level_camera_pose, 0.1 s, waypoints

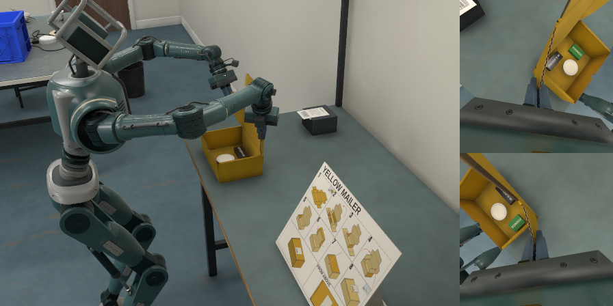R 71 903 1653, 0 96 28, 97 6 -22, 2. L -32 919 1968, 35 85 -40, -68 -6 -73, 2. Base. Camera 1090, -2 51 86, 100 4 0
R518726663500596528597506478002 L492730742535585460432494427002 B500500500

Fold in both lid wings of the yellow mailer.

R512726665513596524582503442000 L488730737548585478464496407000
